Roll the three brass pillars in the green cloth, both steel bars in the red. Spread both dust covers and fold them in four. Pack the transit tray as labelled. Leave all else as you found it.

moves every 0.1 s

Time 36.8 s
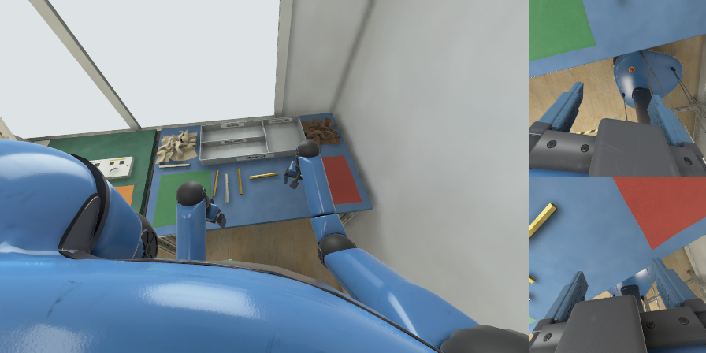C560 R538692353500600500596500471094e550641274 L451685310500600500596500471094e456649233

hold
B502503504
B507512515
B513523529
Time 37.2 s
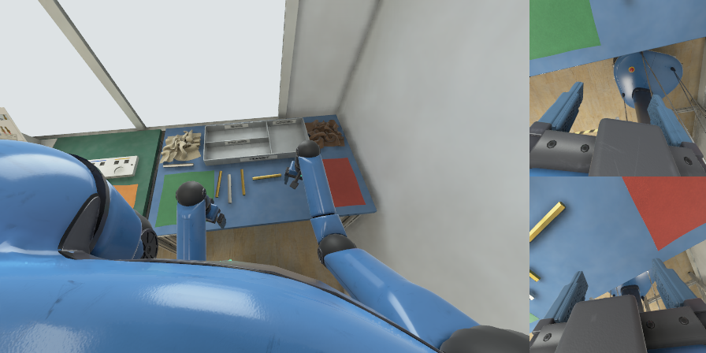C559 R537692354499600500596501471094e550641274 L450685311499600500596501471094e455650235

B519534543
B523544554
B526551562
B527554567
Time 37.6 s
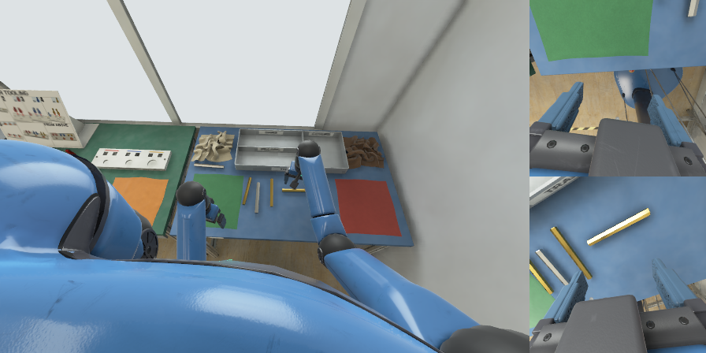C560 R538692352500600500596500471094e554641269 L451685309500600500596500471094e458649231

B528554568
B526552565
B524547559
B521539550
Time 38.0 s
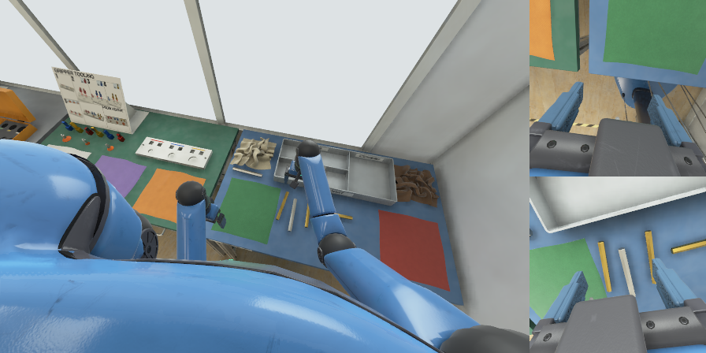C560 R538692352500600500596500471094e554641271 L452685309500600500596500471094e459649232

B516530538
B510519524
B505508511
hold
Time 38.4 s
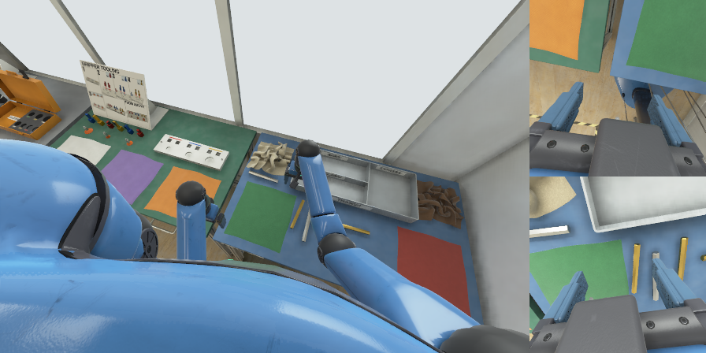C560 R539692352501600500596499471094e552641273 L452685309501600500596499471094e458649232

hold
hold
hold
hold
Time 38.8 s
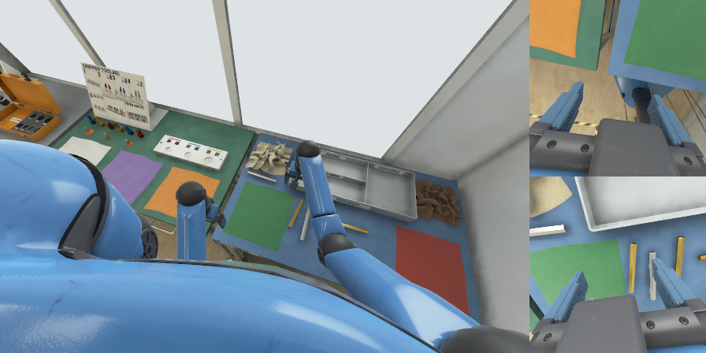C559 R538692353500600500596500471094e550641274 L451685310500600500596500471094e455649234

hold
hold
hold
hold
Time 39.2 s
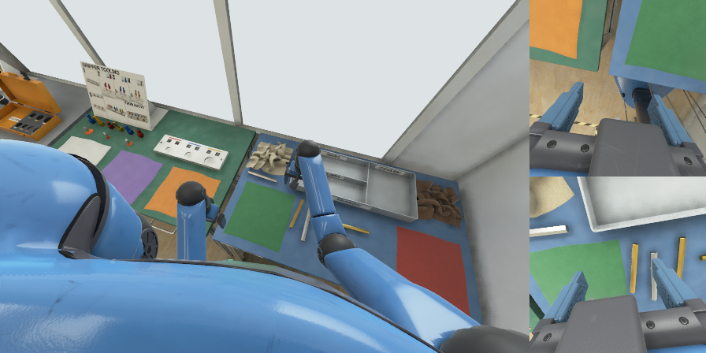C560 R538692353500600500596500471094e550641274 L451685310500600500596500471094e456649233

R503500498500498500500 L504500500
R505501497500496500495 L507502502500500500495
R509503495500493500500 L514504505500501500500
R514504492500489500490 L521506506500501500490
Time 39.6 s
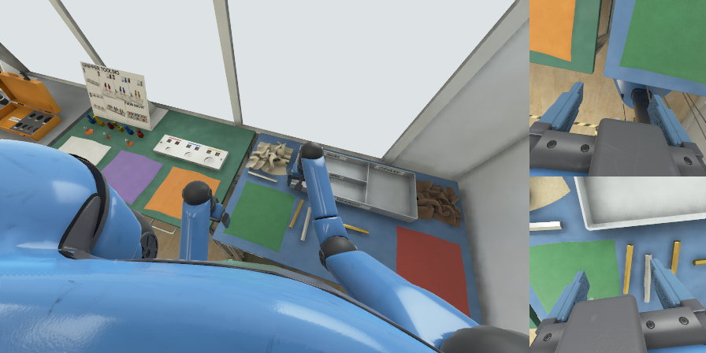C560 R541693351500600500598500479084e552642272 L456686311500600500595500470094e454650234

R519505488500486500500 L527507507500501500500
R522506486500485500495 L531507507500502500491
R523506486500484500500 L533507508500502499500
R523506487500483500495 L533508508500502499495
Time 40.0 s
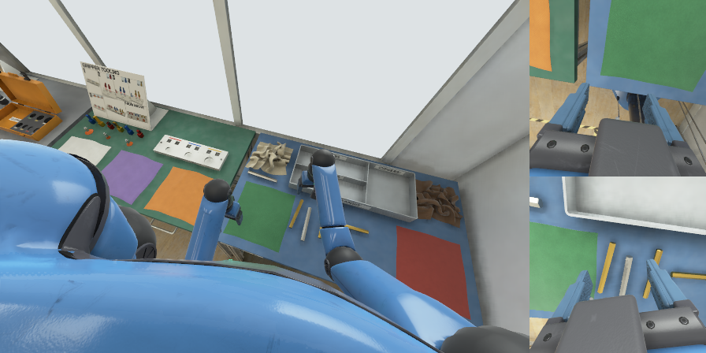C559 R551695345500600500600500503074e555645267 L470690315499600500595501468074e449651239

R522506487500483500500 L532508509
R522506487500484499494 L532508509500501499495
R522506487500484499500 L532508508500502499500
R522506486500483500495 L532508508500502499495
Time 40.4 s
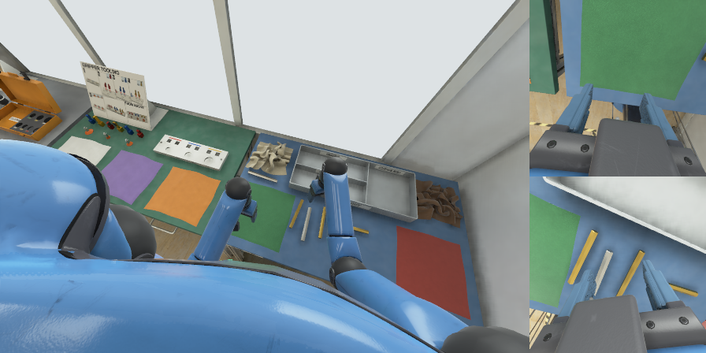C560 R561698339500600500596500528063e558648260 L484694318500600500594500465064e448652248

R523506486500483500500 L533508509500502499500
R523506486500484500495 L533508508500502500494
R523506487500484500500 L533508508
R523506487500484499495 L532508509500502499495
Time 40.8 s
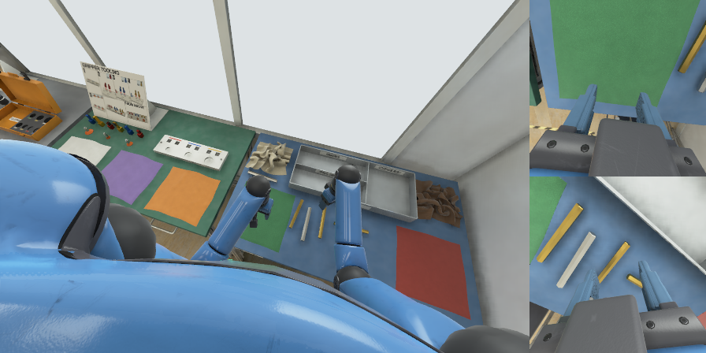C559 R571701333499600501586500552053e560650255 L499698322499600500593501463053e452653257

R522506486500484499500 L532508509
R522506486500483500494 L532508508500502499495
R523506487500483500500 L533507508
R523506486500483499495 L533508508500501500495
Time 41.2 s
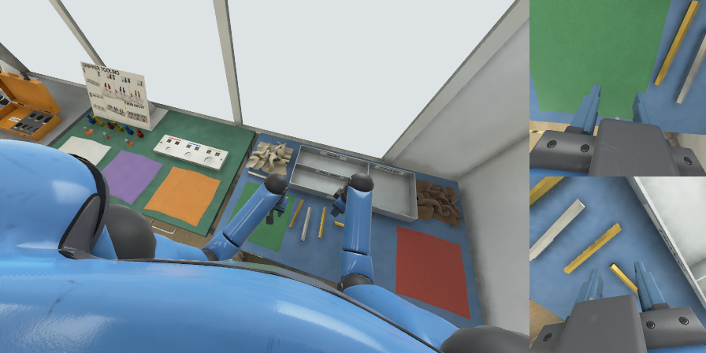C560 R581704327500600501570500572042e562651250 L513701326500600500592500461043e459653266

R522505486500484499500 L532508508500502500500
R522506487500484500495 L532508508500502500494
R523506487500483500500 L533508508501502499500
R522506487499483500493 L532508508501502499493
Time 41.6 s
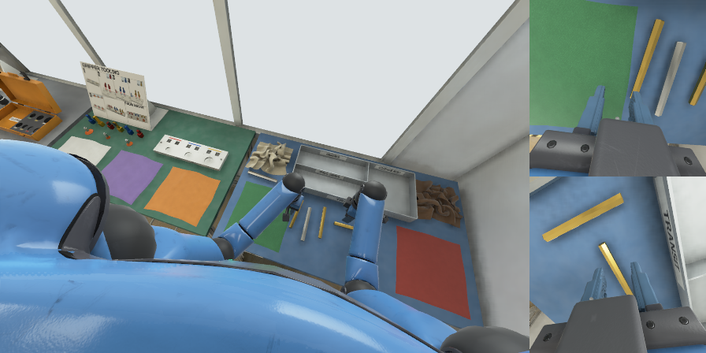C560 R591706321499600500549500587031e564652246 L527705329500600500591501458031e468651274

R521506487500484499500 L530508508
R520508488500486499500 L528509508500501500500
R516512490500489500500 L523513506
R511515493500492500500 L516516504500501499500
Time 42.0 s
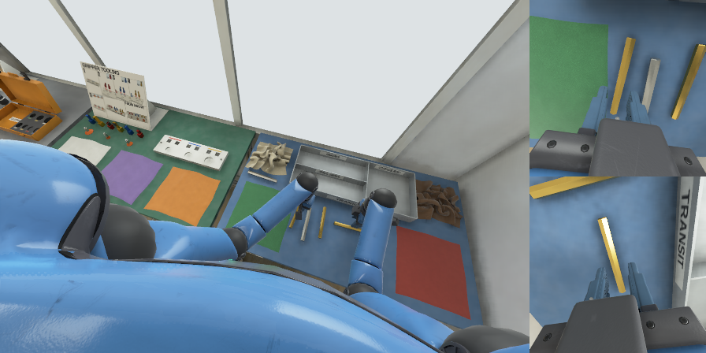C560 R598711317499600500531500595030e565652245 L539711332499600500590501457030e477648280

R506516496500495499500 L509516502
R502515498 L503515501
R500511499 L501512500
R500507500500500500500 L500507500
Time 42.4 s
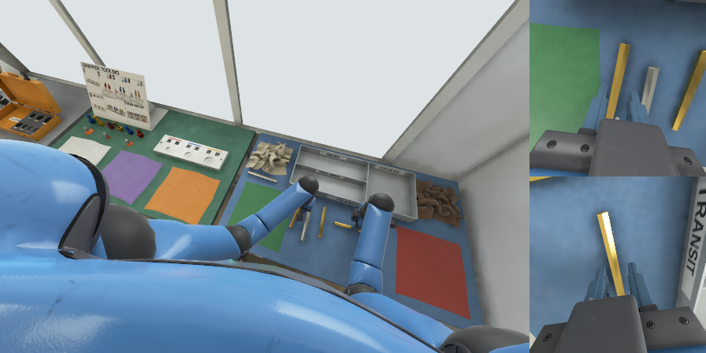C560 R600717316500600500528500596030e565652244 L540717333500600500590500456030e480647282

R500504500 L500503500
hold
hold
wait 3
R499499500 L499499500
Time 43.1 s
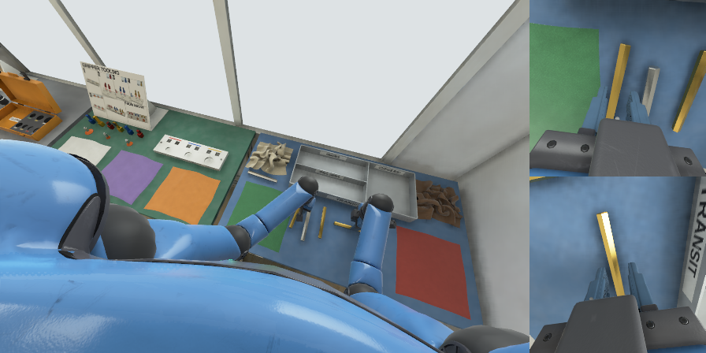C560 R600717316500600500528500596030e565652244 L540717333500600500590500456030e480647282

hold
hold
hold
R499500500 L500501500
R499502500 L500502500
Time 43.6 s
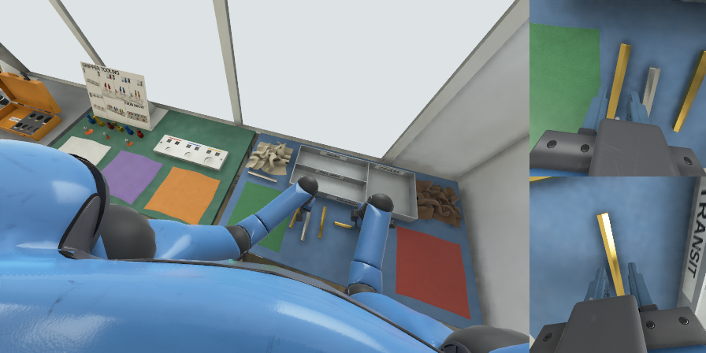C560 R599717316500600500528500596030e565652244 L540717333500600500590500456030e480647282

R498504500 L500503500
R498504500 L500504500
R498504499 L499505500
R497505499 L499505500
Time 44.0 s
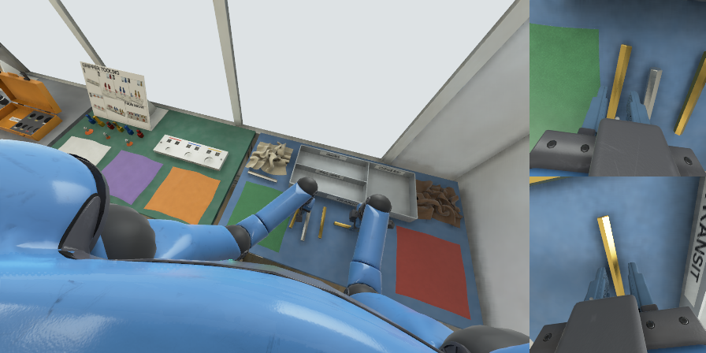C560 R599719316500600500528500596030e565652244 L540719333500600500590500456030e480647282

R497505499 L499505500
R498505500 L500504500
R499504500 L500504500
R500503500 L500503500
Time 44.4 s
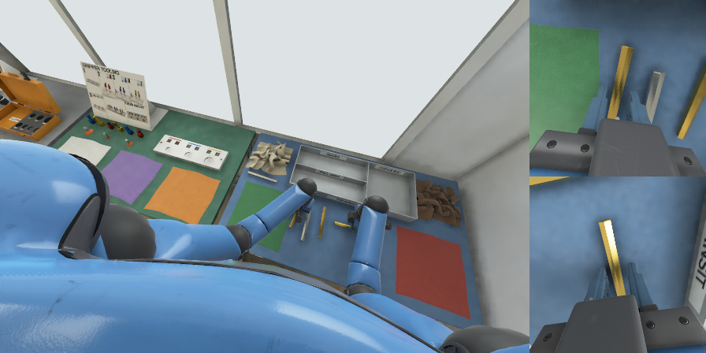C560 R598721316500600500528500596030e564652244 L540721333500600500590500456030e480647282

R500503500 L500503500
R500502500 L500503500
R500502500 L500503500
R500503500 L500503500
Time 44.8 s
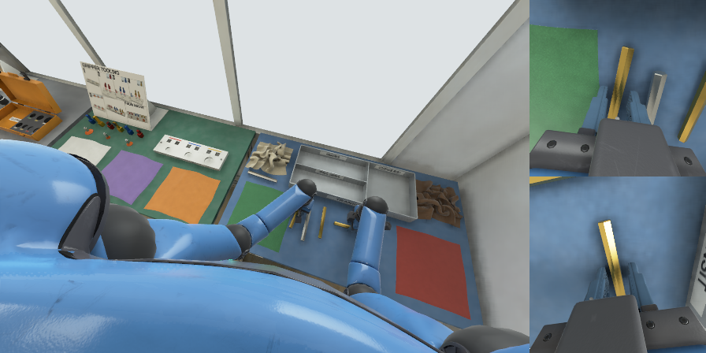C560 R598723316500600500528500596030e564652244 L540723333500600500590500456030e480647282

R500503500 L500503499
R500503500 L499503499
R500503499 L499503500
R500503499 L500503500
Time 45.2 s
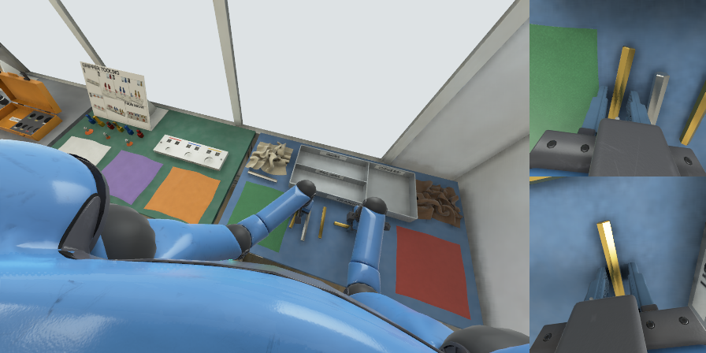C560 R598724316500600500528500596030e565652244 L540724333500600500590500456030e480647282

R500503500 L501502500
R500502500 L500502500
R500500500 L500500500
hold
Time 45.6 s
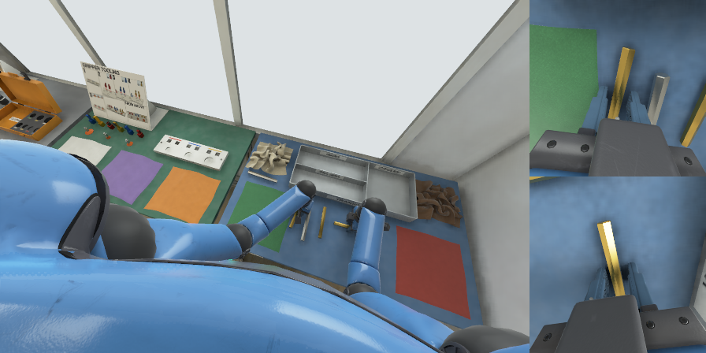C559 R598725316500600500528500596030e565652245 L540724333500600500590500456030e481647283

L500500500
hold
hold
hold
R500498501 L499500500
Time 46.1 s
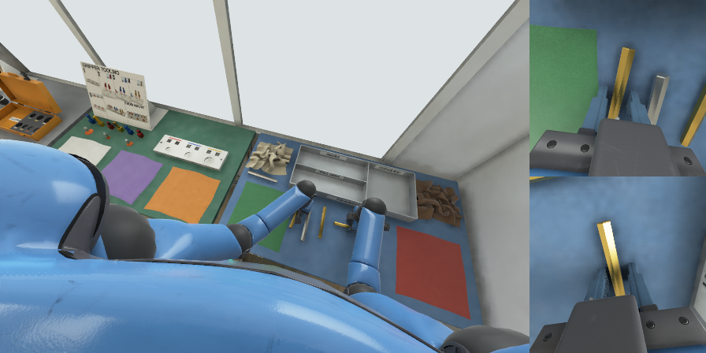C559 R598725316500600500528500596030e565652244 L540724333500600500590500456030e481647283

R499497501500500500470 L499499500500500500470
R499497500
R500497499
L500499500
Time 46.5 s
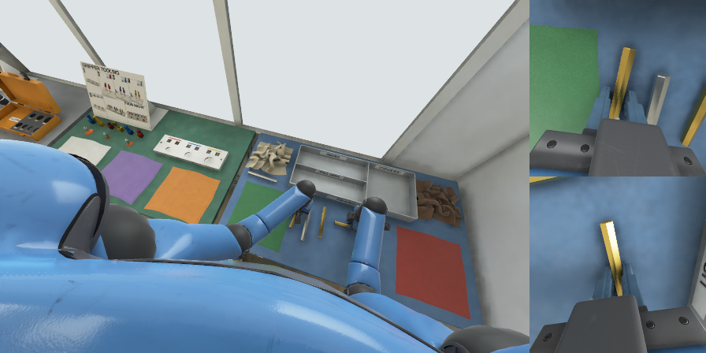C560 R598724316500600500528500596015e565652244 L540724333500600500590500456017e480647282

hold
hold
hold
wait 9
R500496499 L500496500
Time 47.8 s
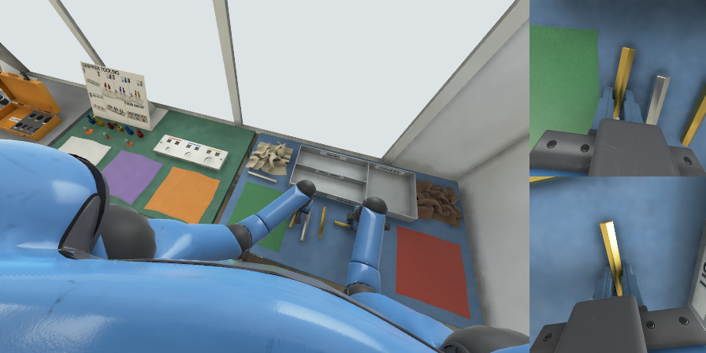C560 R598724316500600500528500596015e564652244 L540724333500600500590500456015e480647282

R500492499 L500492500
R500487500 L500487499
R499483500 L499484499500501500500
R498481499 L497482499500503500500
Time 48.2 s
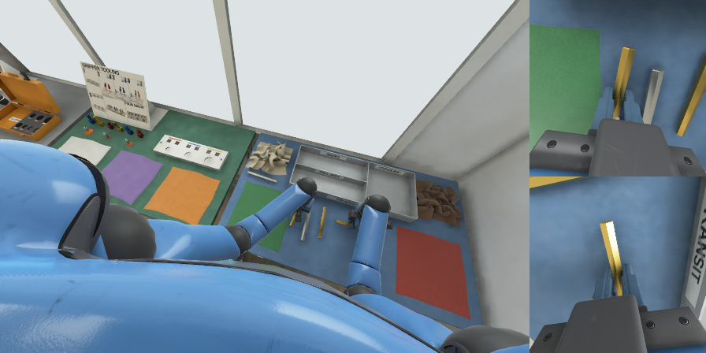C560 R597718316500600500528500596015e564652243 L539719333500600501589500455015e479647282

R496483498 L493483499500506500500
R493488498 L489488497500510500500
R490492498 L486493496500513501500
R488495497 L483496496500515501500
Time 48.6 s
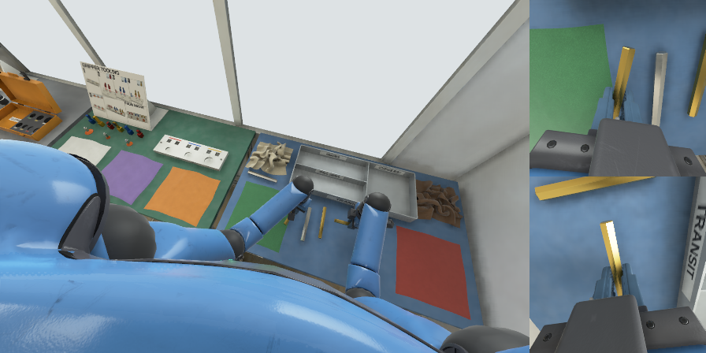C560 R594713315500600500528500596015e563652242 L534714332500600500581501441015e475649279

R488497497500501500500 L482499496500516500500
R488498497 L482500497500517500500
R488499497 L481499496500517500500
R488499496 L481499496500517500500
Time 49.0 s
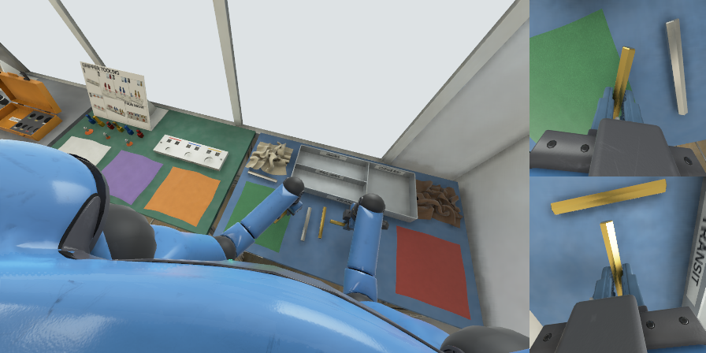C560 R589713314500600500529500596015e561653239 L526714330500600500563500422015e469651275

R488498497 L482499496500517500500
R488498497 L482499496500517501500
R488498497500501500500 L481499496500517501500
R487498496 L482499496500517500500
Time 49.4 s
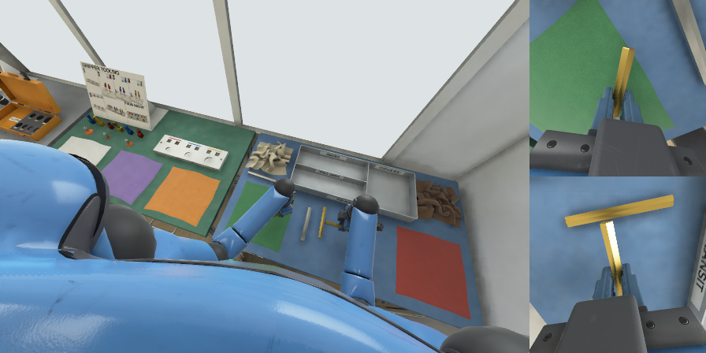C560 R584712312500600500530500595015e560653236 L518714329500600500540500408015e464652271

R488498497 L482500496500517500500
R488498497 L482499496500516500500
R488498496500501501500 L481499496500516500500
R488498496 L481499496500517500500
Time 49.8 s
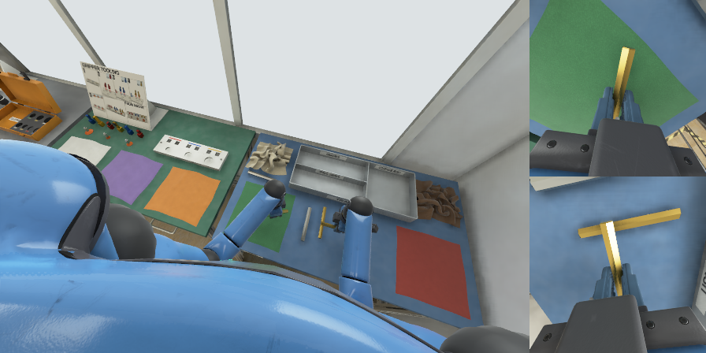C560 R578712311500600500531500595015e559653234 L510714327500600500515500401015e459653266

R488498497 L482499496500517501500
R488498497 L482500496500517501500
R487498497 L482500497500517500500
R488498497500501500500 L482500496500517500500
